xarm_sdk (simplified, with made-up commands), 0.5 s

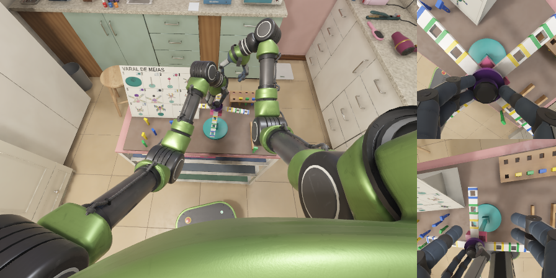R 675 -254 338, 9 13 -99, -29 -95 -15, 65, tips 0 -42 145, 12 41 147, -12 41 147. L 594 -168 262, -1 1 -100, 36 -93 -1, 32, tips 0 26 146, 12 -23 147, -12 -25 147. Base. Camera 96 -15 934, 43 -9 -90, -22 -98 0
right.set_servo_cartesian([674.8, -254.2, 337.7, -171.6, -2.7, -17.4])
right.set_gripper_position(440)
right.move_thumb(0.0, -41.6, 145.0)
right.move_index(11.5, 40.9, 146.7)
right.move_middle(-11.5, 40.8, 146.7)
left.set_servo_cartesian([594.5, -167.6, 261.8, -179.4, 0.2, 21.2])
left.set_gripper_position(219)
left.move_thumb(0.0, 25.7, 145.7)
left.move_index(11.5, -23.3, 146.6)
left.move_middle(-11.5, -24.5, 146.9)
base.move(0.0, 0.0, 0.0)

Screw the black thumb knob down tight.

right.set_servo_cartesian([674.9, -254.3, 337.6, -171.6, -2.8, -17.4])
right.set_gripper_position(444)
right.move_thumb(0.0, -42.3, 145.1)
right.move_index(11.5, 41.5, 146.6)
right.move_middle(-11.5, 41.4, 146.7)
left.set_servo_cartesian([594.6, -168.0, 261.2, -179.6, -0.1, 41.7])
left.set_gripper_position(82)
left.move_thumb(0.0, 19.5, 144.5)
left.move_index(11.5, -19.4, 146.2)
left.move_middle(-11.5, -20.0, 146.5)
base.move(-0.1, -0.1, 0.0)
